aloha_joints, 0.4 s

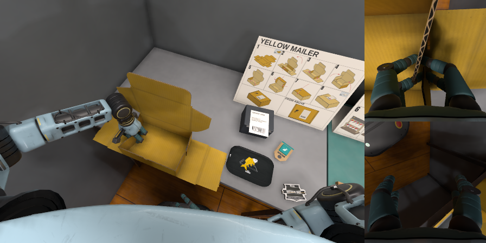R joints 30 33 -126 113 -34 -67 70, 158 -32 750, 48 40 -78, 30 76 57, 112, tips 19 -66 131, 19 66 131, -19 66 131, -19 -66 131. L joints 41 53 -72 99 59 -73 -62, 412 242 814, -1 -1 -100, 32 95 -1, 0, tips 18 -6 122, 19 -19 127, -19 -7 121, -19 7 121. Torso joints 784. Base. Head 6 59. Camera 117 7 1468, 51 5 -86, 10 -100 0
[0.721, 0.918, -1.263, 1.733, 1.024, -1.274, -1.083, 0.00, 0.018, -0.006, 0.122, 0.019, -0.019, 0.127, -0.019, -0.007, 0.121, -0.019, 0.007, 0.121, 0.516, 0.574, -2.199, 1.965, -0.590, -1.170, 1.221, 1.00, 0.019, -0.066, 0.131, 0.019, 0.066, 0.131, -0.019, 0.066, 0.131, -0.019, -0.066, 0.131, 0.784, 0.000, 0.000, 0.000, 0.100, 1.030]

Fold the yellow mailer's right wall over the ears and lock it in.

[0.718, 0.904, -1.270, 1.713, 1.015, -1.272, -1.085, 0.00, 0.018, -0.023, 0.108, 0.020, 0.001, 0.120, -0.019, 0.001, 0.117, -0.019, -0.001, 0.117, 0.457, 0.898, -2.147, 1.894, -0.983, -0.837, 1.480, 1.00, 0.019, -0.066, 0.131, 0.019, 0.066, 0.131, -0.019, 0.067, 0.131, -0.019, -0.067, 0.132, 0.783, 0.000, 0.000, 0.000, 0.103, 1.029]
